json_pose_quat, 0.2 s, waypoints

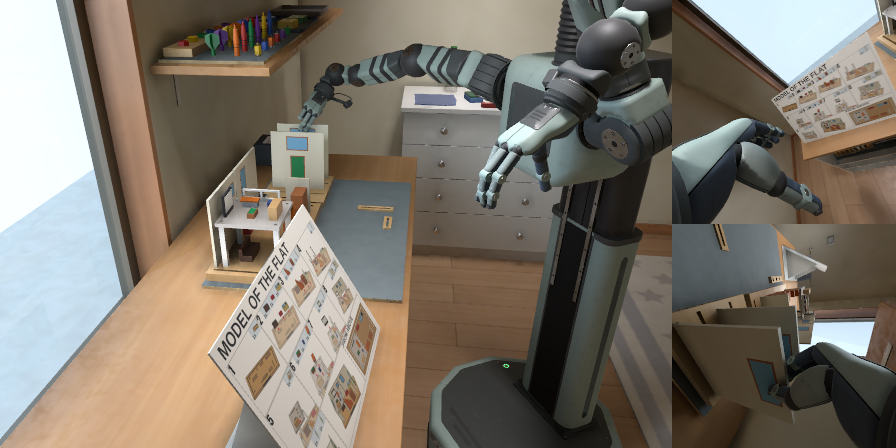R 416 -682 940, 53 -20 -83, 48 87 10, 1, tips 13 32 104, 20 45 106, 5 46 105, -8 34 50. L 434 356 1160, 0 0 -100, -100 0 0, 81, tips 13 10 103, 18 -89 104, 3 -89 105, -11 -90 102. Base. Camera 882 907 1458, -30 -84 -46, -94 34 -1
{"right": {"position": [0.416, -0.682, 0.940], "rotation": [0.294, 0.251, 0.922, -0.027], "gripper": 0.001, "thumb": [0.013, 0.032, 0.104], "index": [0.020, 0.045, 0.106], "middle": [0.005, 0.046, 0.105], "ring": [-0.008, 0.034, 0.050]}, "left": {"position": [0.434, 0.356, 1.160], "rotation": [0.000, 0.707, -0.707, -0.001], "gripper": 0.081, "thumb": [0.013, 0.010, 0.103], "index": [0.018, -0.089, 0.104], "middle": [0.003, -0.089, 0.105], "ring": [-0.011, -0.090, 0.102]}, "base": [0.000, 0.000, 0.000]}

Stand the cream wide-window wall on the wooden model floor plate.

{"right": {"position": [0.415, -0.682, 0.940], "gripper": 0.000, "thumb": [0.014, 0.044, 0.099], "index": [0.018, 0.037, 0.103], "middle": [0.005, 0.040, 0.103], "ring": [-0.008, 0.034, 0.049]}}
